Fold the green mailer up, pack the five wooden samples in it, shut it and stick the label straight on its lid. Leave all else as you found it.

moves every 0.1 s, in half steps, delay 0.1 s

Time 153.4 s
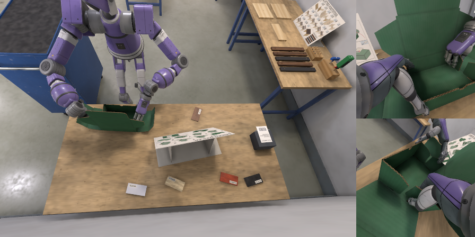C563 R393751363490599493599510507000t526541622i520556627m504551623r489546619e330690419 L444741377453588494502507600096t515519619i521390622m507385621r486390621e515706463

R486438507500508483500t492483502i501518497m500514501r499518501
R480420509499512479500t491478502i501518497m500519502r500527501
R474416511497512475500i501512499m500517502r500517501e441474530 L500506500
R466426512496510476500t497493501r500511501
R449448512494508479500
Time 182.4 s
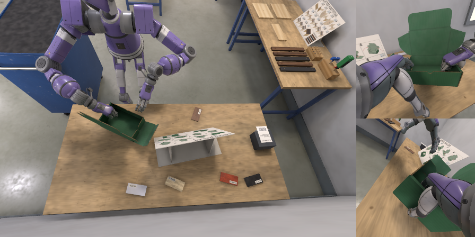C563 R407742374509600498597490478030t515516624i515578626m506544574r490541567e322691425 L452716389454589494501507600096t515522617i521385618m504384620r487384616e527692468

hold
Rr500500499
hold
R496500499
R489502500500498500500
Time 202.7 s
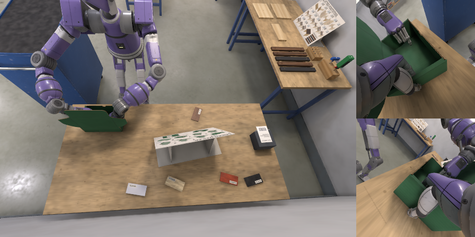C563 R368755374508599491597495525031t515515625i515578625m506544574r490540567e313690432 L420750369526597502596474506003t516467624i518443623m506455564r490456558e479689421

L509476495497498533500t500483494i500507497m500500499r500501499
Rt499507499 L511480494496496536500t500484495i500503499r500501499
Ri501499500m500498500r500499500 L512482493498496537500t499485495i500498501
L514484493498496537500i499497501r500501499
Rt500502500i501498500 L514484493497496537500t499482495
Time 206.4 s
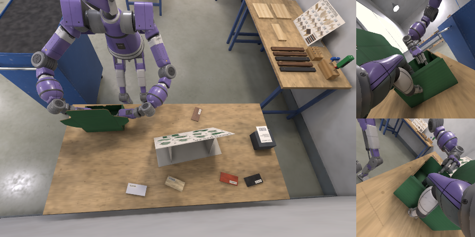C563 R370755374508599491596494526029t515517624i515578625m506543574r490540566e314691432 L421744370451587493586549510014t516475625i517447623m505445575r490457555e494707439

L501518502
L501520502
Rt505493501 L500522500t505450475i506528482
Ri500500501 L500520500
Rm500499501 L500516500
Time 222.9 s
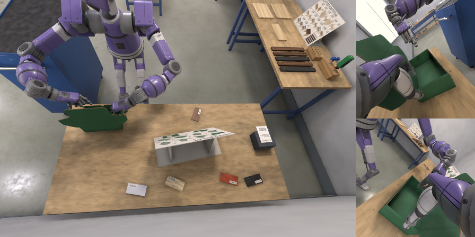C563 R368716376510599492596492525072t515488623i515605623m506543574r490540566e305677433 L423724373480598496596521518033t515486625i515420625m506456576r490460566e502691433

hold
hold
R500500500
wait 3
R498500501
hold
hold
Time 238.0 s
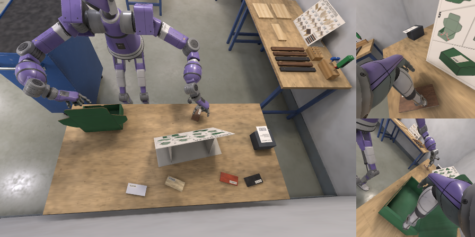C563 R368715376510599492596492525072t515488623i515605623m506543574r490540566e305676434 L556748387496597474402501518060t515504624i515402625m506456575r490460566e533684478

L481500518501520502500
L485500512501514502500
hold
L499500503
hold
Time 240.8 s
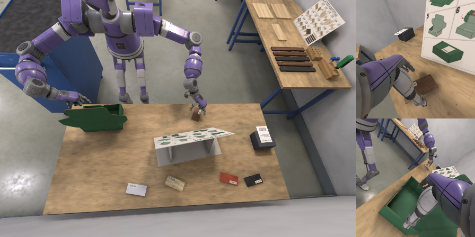C563 R368715376510599492596492525072t515488623i515605623m506543574r490540566e305676434 L551748391491597476406500534060t515504624i515402625m506456575r490460566e535678483

R498480513501512497500 L498536490t500495500i500505500
R496466523502518495500 L499536492
R493452534504524492500 L499528498t500496500i500504500
R491444539503530490500 L500518500t500496499i500505498
R490440542505532490500 L500514500t500496497i500505496
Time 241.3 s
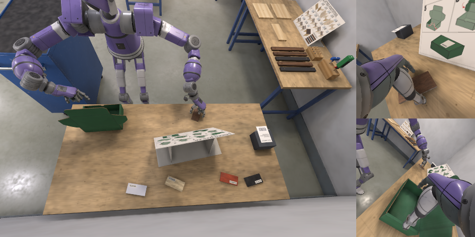C563 R367707381513599493599488512072t515488623i515605623m506543574r490540566e300673440 L551755389491597476406500534052t515499625i515407625m506456575r490460566e534682481

R492442541505532490500 L501516502t500495495i500506493
R492440541505534490500 L501522502t500493493i500504492
R493442541505532490500 L503522501i500504492
R495440538505530490500 L504520499t499491491i500504493
R494442536505530492500 Lt498492491i500504492
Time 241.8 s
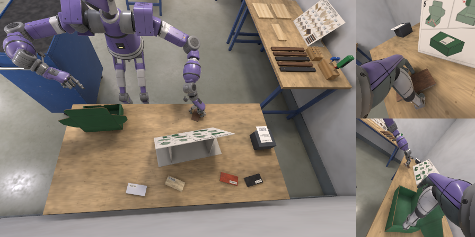C563 R365691393519598491596479481072t515488623i515605623m506543574r490540566e290662457 L550757390490596476406499534043t518494617i515417615m506456575r490460566e533684480

R493448534505528492500 Lt498492492i500504494
R495462527504522492500 L502504499499498496500t498497498i500502499
R496474518501514496500 L500498500t499497502i500504502m500500499
R499488509 L500492500t500494502i501509501m500500497r500500497
L500488500t501490500i502512498
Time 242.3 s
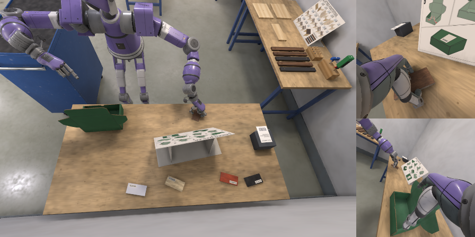C563 R363679401523597489588474459072t515488623i515605623m506543574r490540566e287653471 L551759389492597475406500533034t516486609i515420610m506456574r490460566e533685480

L500482500t501489499m500500497r500500497
L500474500m500500497r500500497
L500470500t501489498m500500497
L500464500m500500497r500500497
L497450499m500500497r500500497
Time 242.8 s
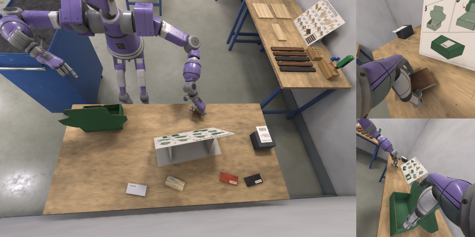C563 R363678401523597489587474459072t515488623i515605623m506543574r490540566e287653472 L551753389492597475406501533032t516486611i516422610m506456569r491460561e534682481

L493434498501502502500
L476438498501506502500m500500497r499499498
L456452495500510500500
L433472490500514500500m500500497r500499499
L413488489500518500500
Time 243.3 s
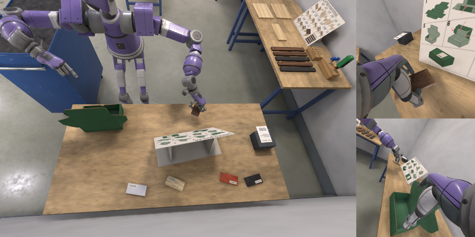C563 R363678401523597489587474459072t515488623i515605623m506543574r490540566e287653472 L545739389491597476407500537031t516485610i516422611m506456565r490459557e536674483

L404496488500520500500t501490499m500499498r500499499
L402496489500518500500e493522481
L400498489501520502500
L402498489501520502500
L404498488502520499500
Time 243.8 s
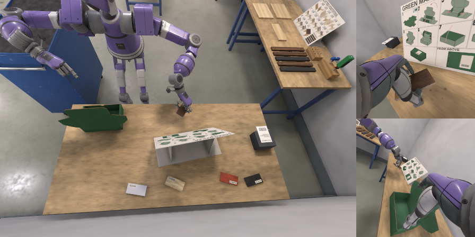C563 R363678401523597489587474459072t515488623i515605623m506543574r490540566e287653471 L520737386487597477415501552032t517485611i516422611m506455562r490458556e535680479

L403498486502520499500
L402496487500520500500
L400496489501520502500
L402496489501520502500e470534460
L404498488500520500500e467532457
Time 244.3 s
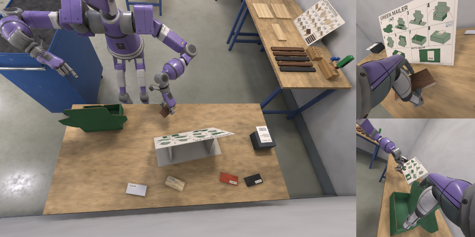C563 R363678401523597489587474459072t515488623i515605623m506543574r490540566e287653472 L493736383483597481426500567032t517485611i516422611m506455562r490458556e528691470

L402498487498520501500e462534454
L402498489500520500500e458534454
L404496488500520500500e454532451
L404496488501520502500e453528451
L402496489501520502500e449524453
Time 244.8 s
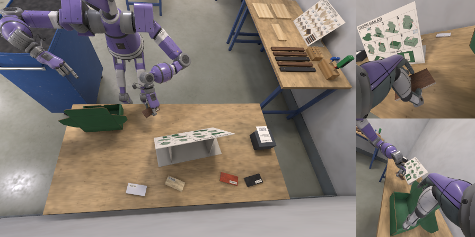C563 R363678401523597489587474459072t515488623i515605623m506543574r490540566e287653472 L466735380480597485440500580032t517485611i516422611m506455562r490458556e517700458

L402496489500518500500e444520452
L402498489500520500500e440520452
L404496488498520501500e441516455
L402496487498520501500e439510454
L402496489500520500500e438506457
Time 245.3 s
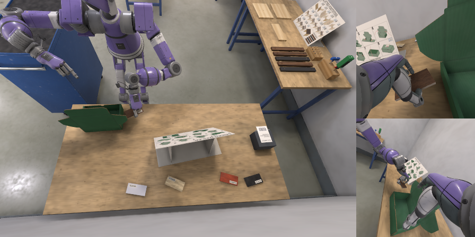C563 R363678401523597489587474459072t515488623i515605623m506543574r490540566e287653472 L439734377477597489456500590032t517485611i516422611m506455562r490458556e502706445

L402496489501520502500e434504460
L404496488501518502500e436502464
L402498489500520500500e432498465
L404496488498520501500e433496467
L407496489498518501500e432494471
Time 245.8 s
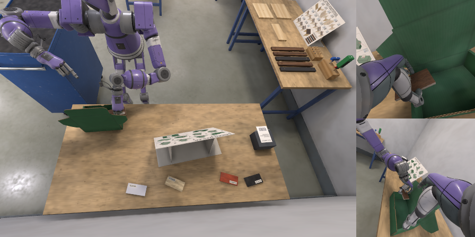C563 R363678401523597489587474459072t515488623i515605623m506543574r490540566e287653472 L412733375475597494473500596032t517485611i516422611m506455562r490458556e483707434

L413496489500518500500e436492476
L433496492500514500500e451490484
L456498495499508503500e468494488
R500500500 L480500499499504503500
hold
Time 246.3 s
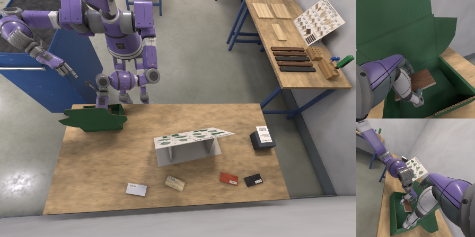C563 R363678401523597489587474459072t515488623i515605623m506543574r490540566e287653472 L392733372475597497487500599032t517485611i516422611m506455562r490458556e469705428

hold
hold
hold
Lt501491499i500510497r500499500
hold
hold
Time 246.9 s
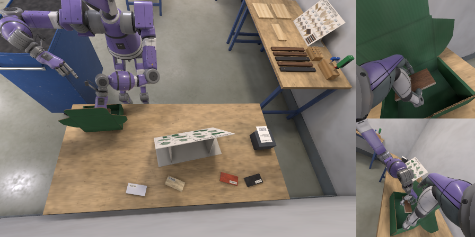C563 R363678401523597489587474459072t515488623i515605623m506543574r490540566e287653472 L391733372474597497488500599032t517485611i516422611m506455562r490457556e469705428

hold
hold
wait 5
L500514500
L500532500
L500550500
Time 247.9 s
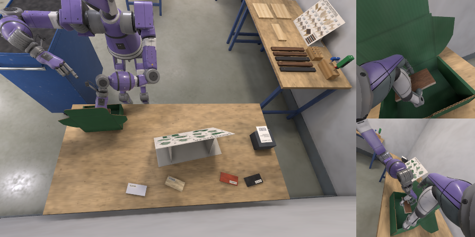C563 R363678401523597489587474459072t515488623i515605623m506543574r490540566e287653472 L391735372474597497488500599032t518485611i515422611m506455562r490457556e469705428

L500564500
L500570500
L501570502e497518516
L500558500e498512511
L502548499
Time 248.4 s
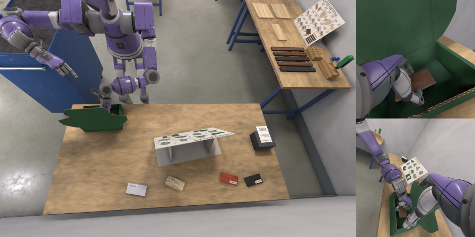C563 R363678401523597489587474459072t515488623i515605623m506543574r490540566e287653472 L391752372474597497488500599032t518485611i515422611m506455562r490457556e468711433

L500532500500500500500
L501518502
L501514502
hold
hold
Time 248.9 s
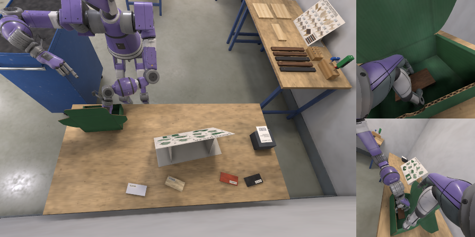C563 R363678401523597489587474459072t515488623i515605623m506543574r490540566e287653472 L391757372474596496488501599032t518486611i516423609m506455562r490457556e468713435

hold
hold
hold
hold
hold
hold
hold
hold
hold
hold
Lt499489498i501508499
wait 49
Lt499489497i500508500
hold
hold
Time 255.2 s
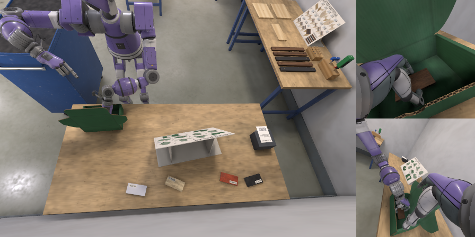C563 R363678401523597489587474459072t515488623i515605623m506543574r490540566e287653472 L391757372474596495488501599032t517486611i516422609m506455562r490457556e468713435

hold
hold
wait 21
Rt500508501i500492502 L501508502t499494499i500505500
Rt500510503i500488503 L501506502t500499500i500501500
Rt500505501i500494502 L500500500t500501501i500500501
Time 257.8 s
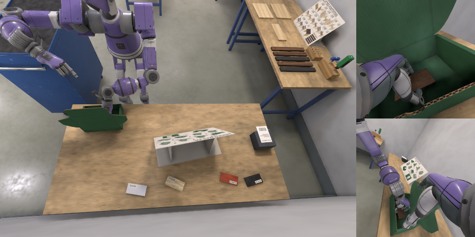C563 R363678401523597489587474459069t515490623i515604624m506543574r490540566e287653472 L391757372474596495488501599032t517485610i516422609m506455562r490457556e468713435

Rt500502500 L500490500t499501503i499499503
L500478500t499501504i500498505
L500468500t500504506i500495507m500501502r500501501
L500448500t500507510i500490513m500501506r500501505
L500430500t501513510i500489511r500503507e504474477
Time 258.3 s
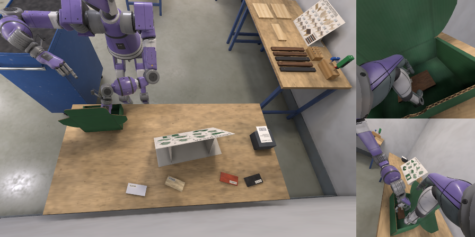C563 R363678401523597489587474459059t516496625i515598626m506543574r490540566e287653472 L391753372474597497488500599036t517488615i515418615m506455563r490457556e468712434

L503418501t501512506i500489505m500500506r500502507
L509416501499500498500t499508502i500493501m500500506
L524418502499502496500t499504500r500500503
L540420505499506496500t498502500m500500503
L557426505496508495500e553468487
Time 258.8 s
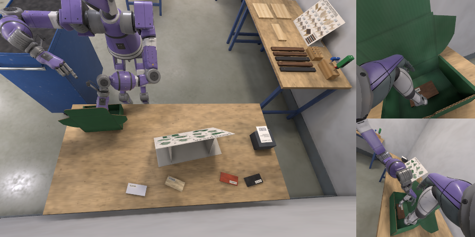C563 R363678401523597489587474459060t516496624i515598626m506543574r490540566e287653472 L394731373475597496488501599059t517503625i515402625m506456573r490460565e470705428

L570424506494508494500e565464491
L576428509494508494500m500500501e565466498
R500498500 L576428509494508494500
R504488492 L576428509495508493500
R511472483496498501500 L577426508495508493500
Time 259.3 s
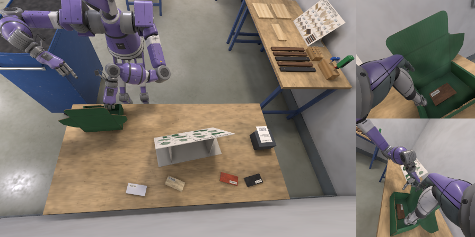C563 R363678401523597489587474459060t516496624i515598626m506543574r490540566e287653472 L412711374480598492496508600060t515504624i515402626m506456574r490460566e487696427

R521454471493494505500 L577428506496508495500
R528436460494492506500e524524406 L575428507494508496500
R532424452492492507500 L577428508494510494500
R534420452490492508500 L577428508494510494500
R535420451490492508500 L576428509495508493500
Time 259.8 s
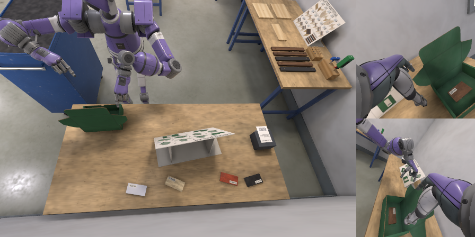C563 R369664392520597485590476465060t516496624i515598626m506543574r490540566e292658452 L433691376484598487504514599060t515504624i515402626m506456574r490460566e503686431

R537420450490490508500 L575426507495508493500
R542428445488488507500 L577426508494508494500e551452530
R548444440488484507500 L577426508494508494500
R557462435488480507500 L576426509494508494500
R563474428488476507500 L577424508494508494500
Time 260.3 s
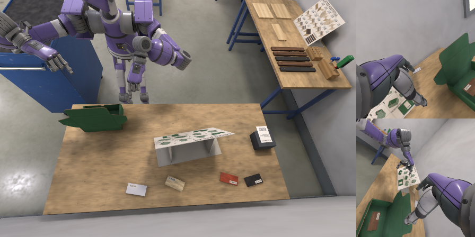C563 R380644377516596478595479478060t516496624i515598626m506543574r490540566e309653426 L454671378489598482513519597060t515504624i515402626m506456574r490460566e517674438

R565482426487474505500e580470445 L577428508494508496500
R565484426485474505500 L576428509494508496500
R563486428485476505500 L574428509494508494500
R559490434487478505500 L569436507494508494500
R543492448491484503500 L551452505496506495500
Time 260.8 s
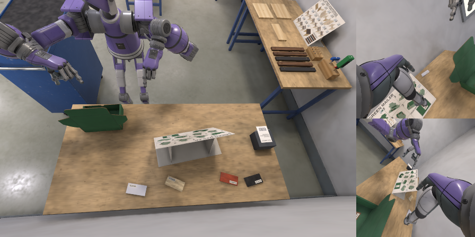C563 R397638357517594471599484503060t516496624i515598626m506543574r490540566e332644411 L475651381492597477522524595060t515504624i515402626m506456574r490460566e525664446

R526494467494490502500 L531468504
R511498483496494499500 L516484503497500499500
L504496501
R499500498
hold
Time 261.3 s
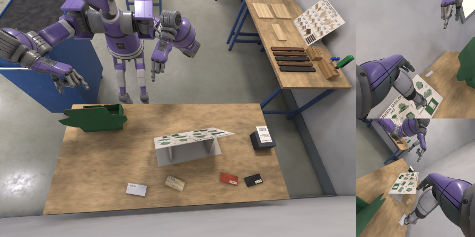C563 R404637349518593469598486514060t516496624i515598626m506543574r490540566e344640408 L484643381493597475525526593060t515504624i515402626m506456574r490460566e527661448

hold
L500500500
hold
B501501500
B503503500
B506506501
B509510501
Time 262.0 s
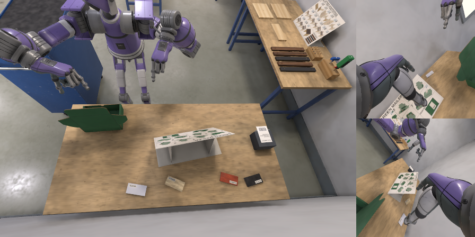C563 R404637349518593468598485513060t516496624i515598626m506543574r490540566e344640407 L484643381494596474525526593060t515504624i515402626m506456574r490460566e527661448

B512514501
B515517501
B518520501
B521522502
B524525502
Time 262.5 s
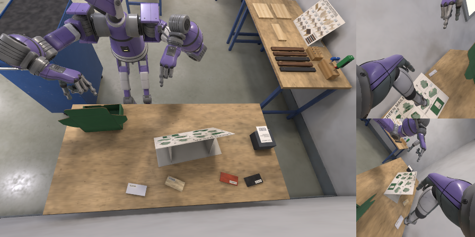C563 R415637342518593468598485514060t516496624i515598626m506543574r490540566e353640401 L494643374494596474525526593060t515504624i515402626m506456574r490460566e536661442

B526528502
B528531502
B529532503
B531534503
B532535503
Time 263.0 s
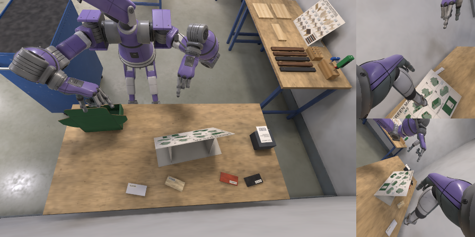C563 R434637328519593468598485515060t516496624i515598626m506543574r490540566e371640387 L513643361494596474524526594060t515504624i515402626m506456574r490460566e553661430

B534536503
B535538503
B535539503
B536540503
B536539503
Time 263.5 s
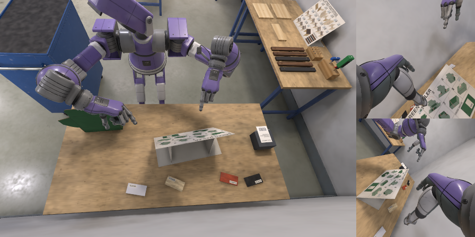C563 R458637311519593469598485516060t516496624i515598626m506543574r490540566e394640370 L536643345494596474523526594060t515504624i515402626m506456574r490460566e575661415

B536538503
B535538503
B535538503
B533536503
B532535503
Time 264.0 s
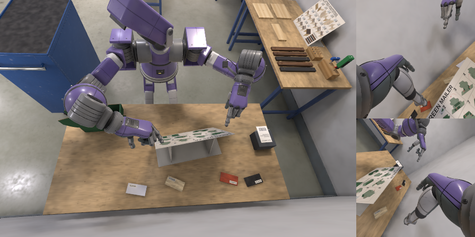C563 R483637294519593469597485517060t516496624i515598626m506543574r490540566e418640352 L561643329494597474522526594060t515504624i515402626m506456574r490460566e599661399

B530533502
B529531502
B527529502
B524527502
B522525502
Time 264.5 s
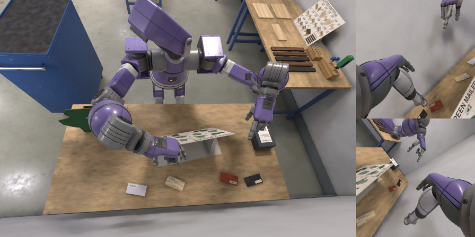C563 R503637280520593469597485518060t516496624i515598626m506543574r490540566e438640338 L581643316494597474521526594060t515504624i515402626m506456574r490460566e619661386

R499500503 B520521502
B517518502
B514515501
B511512501
B508508501
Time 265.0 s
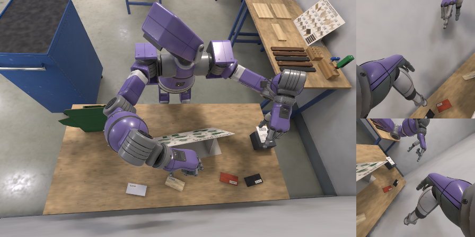C563 R515637272520593469597485518060t516496624i515598626m506543574r490540566e451640328 L593643308495597474520526594060t515504624i515402626m506456574r490460566e632661378

B505505500
hold
hold
hold
hold
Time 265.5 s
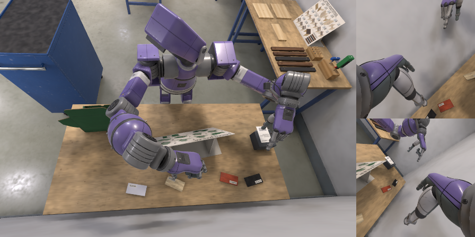C563 R517637271520593469597485518060t516496624i515598626m506543574r490540566e454640326 L595643307495596474520526594060t515504624i515402626m506456574r490460566e635661376

hold
hold
hold
hold
R500506500e503512497 L500506500
R501522497e511534490 L501522497e499524492
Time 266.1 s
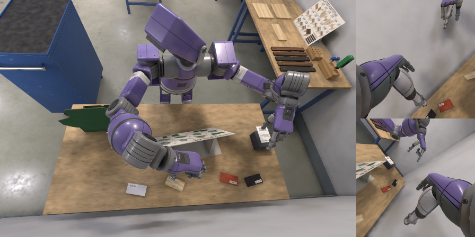C563 R517637271520593469597485518060t516496624i515598626m506543574r490540566e454640326 L595643307495596474520526594060t515504624i515402626m506456574r490460566e635661376

R501540496503500501500e517558483 L501538496503500501500e496542484
R501548497e517568483 L501546496e498550484
R500554500e513574483 L500552500e500556489
R500552500e510572486 L501552502e502558493
R500544500e509562488 L501546502e502550493
